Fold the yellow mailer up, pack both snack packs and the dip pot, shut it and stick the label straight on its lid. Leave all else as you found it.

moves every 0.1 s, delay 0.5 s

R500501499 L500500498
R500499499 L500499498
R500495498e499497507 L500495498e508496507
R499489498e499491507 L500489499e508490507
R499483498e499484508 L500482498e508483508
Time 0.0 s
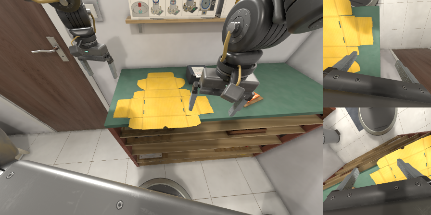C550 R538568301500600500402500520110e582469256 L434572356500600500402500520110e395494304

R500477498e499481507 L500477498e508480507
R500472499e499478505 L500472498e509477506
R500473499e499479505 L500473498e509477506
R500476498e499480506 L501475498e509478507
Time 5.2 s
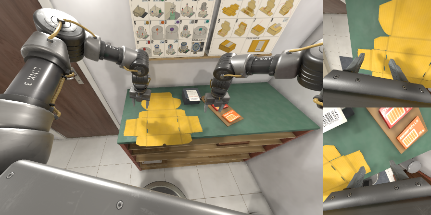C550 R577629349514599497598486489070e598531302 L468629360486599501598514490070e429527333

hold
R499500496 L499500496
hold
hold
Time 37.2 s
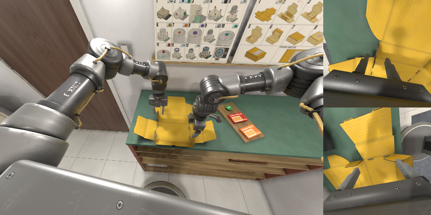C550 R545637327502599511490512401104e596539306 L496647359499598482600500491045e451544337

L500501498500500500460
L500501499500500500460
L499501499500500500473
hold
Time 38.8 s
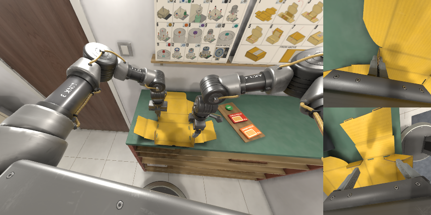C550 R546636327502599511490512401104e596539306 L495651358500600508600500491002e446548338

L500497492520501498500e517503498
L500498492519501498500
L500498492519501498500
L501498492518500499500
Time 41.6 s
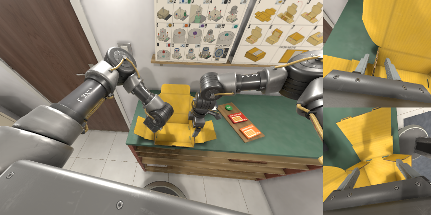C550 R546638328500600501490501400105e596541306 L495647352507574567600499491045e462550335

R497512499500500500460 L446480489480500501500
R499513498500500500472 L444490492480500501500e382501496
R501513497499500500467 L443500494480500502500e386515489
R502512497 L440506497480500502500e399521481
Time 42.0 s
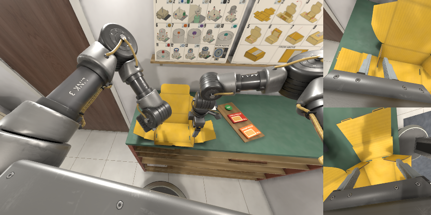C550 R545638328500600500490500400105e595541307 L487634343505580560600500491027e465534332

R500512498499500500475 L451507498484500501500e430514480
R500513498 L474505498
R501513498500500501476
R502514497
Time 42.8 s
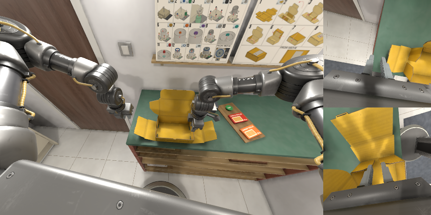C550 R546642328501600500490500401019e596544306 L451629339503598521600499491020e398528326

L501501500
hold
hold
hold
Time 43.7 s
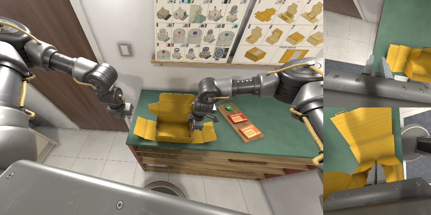C550 R546644328500600500489500401003e596546307 L451629339503598520600499491020e397528326

hold
L503520499e505522508
L505538498e508541513
L505550498e507549513
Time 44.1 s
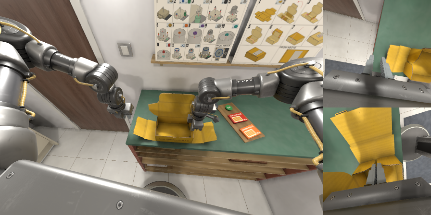C550 R546644328500600500489500401003e596546307 L451629340503598520600499491020e397528326

L505544499501500500525
L514513498
L525477497501500501540
L533461497504500500500
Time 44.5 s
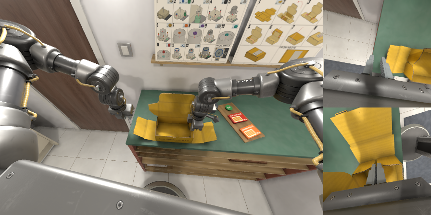C550 R546644328500600500489500401003e596546307 L452633340502598520600499491020e398530327

L536465496507500500529
L539472496509500500500
L541478496508500499500e552479506
L545487497508500495500
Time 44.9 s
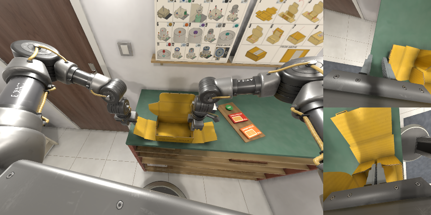C550 R546644328500600500489500401003e596546306 L456643339502598521600500491034e402543331

L545496499507500490500
L542507500506500487500
L537513502504500486500
L532519501502500486500
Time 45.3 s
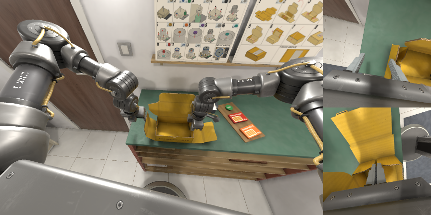C550 R546644328500600500489500401003e596546307 L469630338503595530600500491070e417532334

L525522501500500486500
L517524500499500486500
L510522500499500488500
L505518501
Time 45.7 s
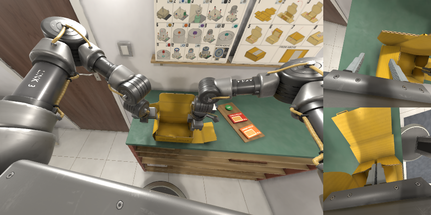C550 R546644328500600500489500401003e595546307 L485629337515591538599488491070e431531336

L504515501500499498488e494517501
L507516501503499505500
L510518502506498510482
L509519502508498514500
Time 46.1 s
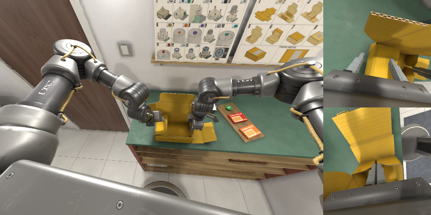C550 R546644328500600500489500401003e596546307 L494637338531587538595470491070e426545337

L506519502509498516495
L502518502509499517500
L502517502509499515488e559505491
L499514502507499511500e540505492
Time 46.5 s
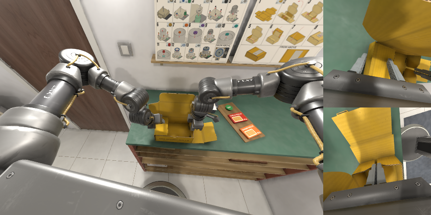C550 R546644328500600500489500401003e596546307 L497642338532586540595469491053e425552338

L499510501504500507490e520505496
L496507501502500503490e500506499
L495505500500500501490e491504503
L493503499499500500490e486501505
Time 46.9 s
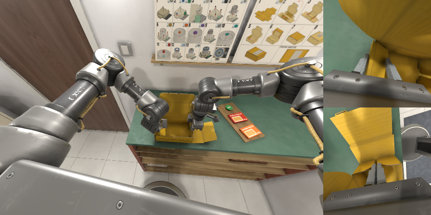C550 R546644328500600500489500401003e596546307 L498649340513585551599491491044e451552337

L492503499499500500490
L491503499499500501490
L492503499499500502490
L492503500500500503490
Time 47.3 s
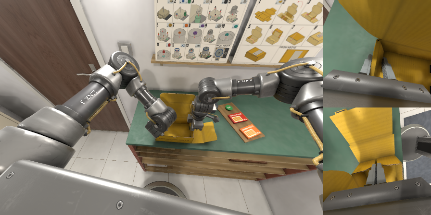C550 R546644328500600500489500401003e596546307 L496651341505582557600500491027e464553334

L494504500500500503490
L494504500500499503490
L495504500499499503491
L495504500499499503491
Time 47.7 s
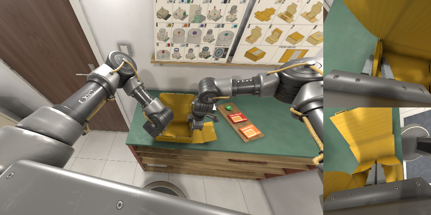C550 R545644328500600500489500401002e595546307 L495651341507582556600498491022e461553335

L495504500500500503492
L495504500500500503492
L496504500500500503492
L496504500499500503493
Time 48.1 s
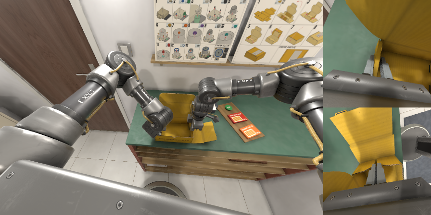C550 R545644328500600500489500401003e595546307 L494651341507582556600498491017e461553335

L496504499499500502493
L498504499500500502495
L498504499500500501495
L498504499500500501495
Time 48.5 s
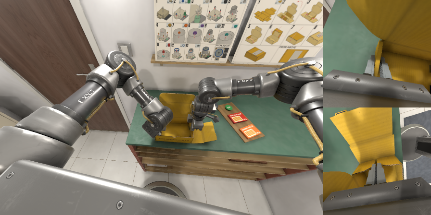C550 R546644328500600500489500401003e595546307 L494651341507582556600498491015e461553335

hold
hold
L499510499499500500507
L499516499
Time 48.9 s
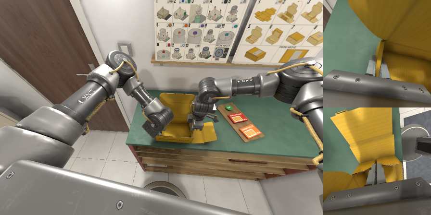C550 R546644328500600500489500401003e595546307 L494651341506582556600500491009e461553335

L500522499
L500524500
L500522501
R500502501500500500500 L500502501500500500510
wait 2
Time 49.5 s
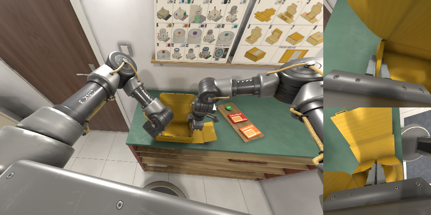C550 R546644328500600501489501401002e595546307 L494652341505583556600500491010e461554335

hold
hold
L500502498502500500497
L500502498
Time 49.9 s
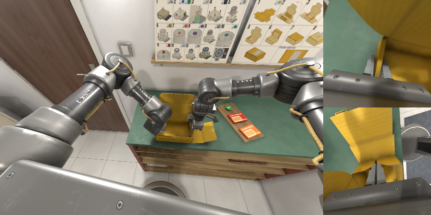C550 R546644328500600501489501401002e596546307 L494655340504587549600500491020e457555336

hold
hold
hold
hold
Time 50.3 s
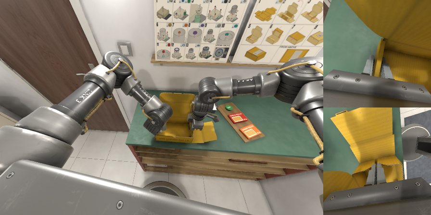C550 R546644328500600501489501401003e595546307 L494653340504586551600501491020e458554336

L500502498501500499497
hold
hold
R500490500 L500504498503500500500
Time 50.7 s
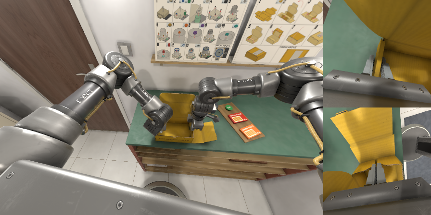C550 R546644328500600501489501401003e596546306 L494654340504586551600501491017e458554335

R501471501500500500506 L500505498506500499500
R508458497500497500500 L500506498506499498500
R520460488500494500507 L499507498505499499503
R531474486500483498500
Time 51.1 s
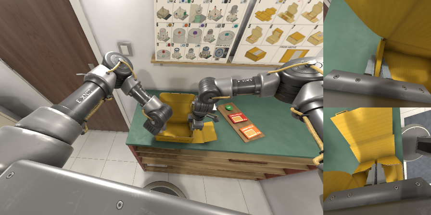C550 R546644328500600501489501401003e596546306 L494654340504586551600500491014e458554335

R537487492502469496500e525482485 L499508499504500500500
R538498498503460495500e521489487
R538502501504456495505e523494486
R538503502504456495500e525498485 L499507500
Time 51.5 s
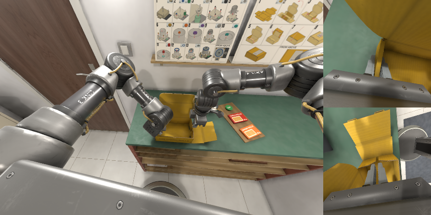C550 R548633328500600501492501400010e597539305 L494653340505584554600499491014e460555335

R538503503504455495500e527499483
R537503504505455495500e527501482
R535503504505455495505
R534503503505455494500
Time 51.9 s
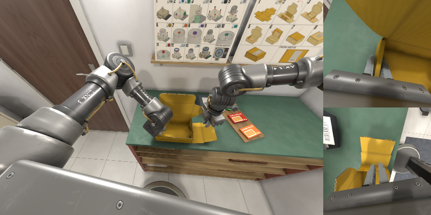C550 R562628325504600505533503406015e607531299 L494653340505584553600499491017e459555335

R533502503504455494500
R524502503503465496500
R512501501502482498500
R503501500
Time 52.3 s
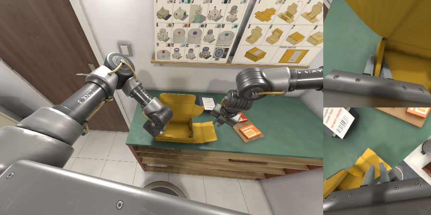C550 R576629326505599514581504441020e618530291 L494654340505584553600500491017e459555335

hold
hold
hold
hold
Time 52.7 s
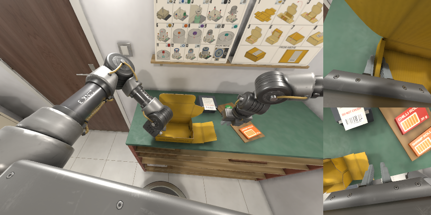C550 R588629327502598520599500489020e629531282 L494654340505584553600500491017e459555335

R499502500
R499502501
hold
hold
hold
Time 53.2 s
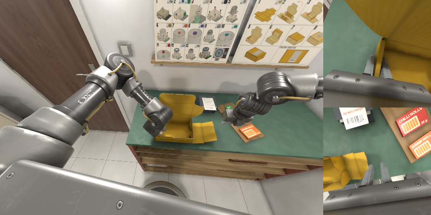C550 R588629327502598521600500491020e631531281 L494654340505584553600500491017e459555335

R498520498
R496539498e492526515
R496551498e493536516
R496546500500500500512e494541513
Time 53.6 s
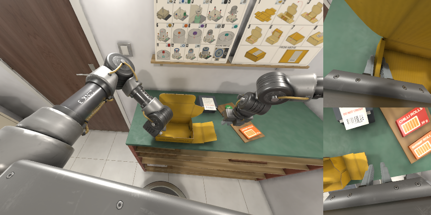C550 R588629328502598521600500491020e630531281 L494654340505584553600500491017e459555335

R491522500e494528510
R486493500500500500525
R481474501
R478472500501500500517
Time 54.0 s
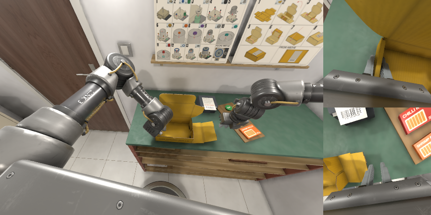C550 R587638328502598521600500491020e630536283 L494653340505584553600500491017e459555335

R473471501504501499500
R469471502507501499512
R462473502509500499500
R458477502508500500500
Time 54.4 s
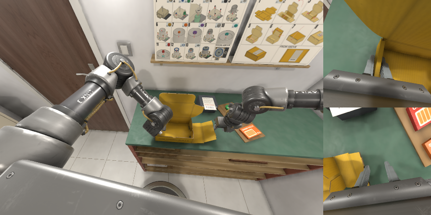C550 R583643328502598520600500491044e628544286 L494653340505584553600500491017e459554335

R456486504508500504500
R456496507508500509500e482505513
R459507508508501512500e491518510
R462514508507501513500
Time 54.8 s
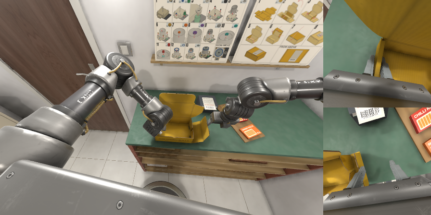C550 R574632329503596527600500490070e623536289 L494653340505584553600500491017e459554335

R469520506505501514500
R477522504503500514500
R484523502501500513500
R490521501501500511500
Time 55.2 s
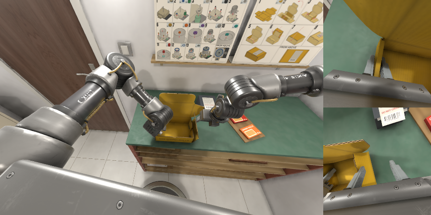C550 R557627331496593537599508491070e613533296 L494653340505584553600500491017e460555335

R493517501501500507500
R496515502501500502488
R494515503502501495500
R492517503504502489482
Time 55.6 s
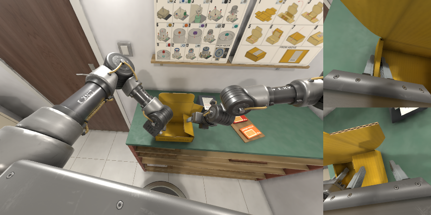C550 R546635333480588543596526491069e614544297 L494653340505584553600500491017e459555335

R492519503506502485500
R495521503506502482495
R498519503506501482500e446503524
R501516502506501483489
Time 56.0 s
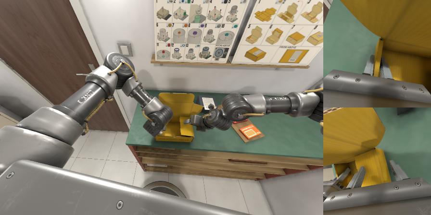C550 R544641334474586544594534491068e619555294 L494654340505584553600500491017e459555335

R504511501505501487500
R504508500503500492486
R506506499501500496500
R505504498500500499490
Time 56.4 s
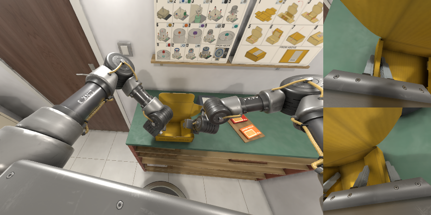C550 R541648336492586550598515491047e604556303 L494654340505585553600500491017e459555335

R508504498500501499490
R509504498499501499490
R510504498499501498490
R509505499499501498490
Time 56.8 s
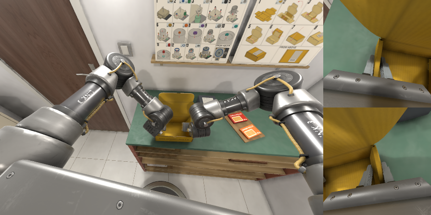C550 R543651337505583556600500491027e588557309 L494653340505584553600500492018e459555335

R508505499499502497490
R507505500499502497490
R507505500499502496491
R506506500499502496492
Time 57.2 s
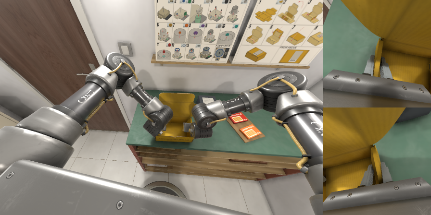C550 R544651336503583556600502492022e592557308 L494653340505584553600500491017e460555335

R506506499499501497492
R505505499499501497493
R504505499498501498495
R503505499499502498495
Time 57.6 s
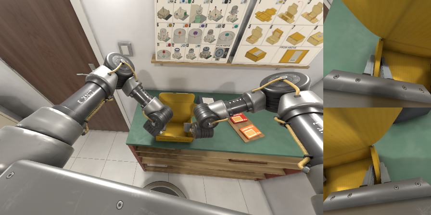C550 R545651336502582557600503492016e593557308 L494653341505584553600500491017e460555335

R503505500499502499495
hold
hold
R502510500499502499507
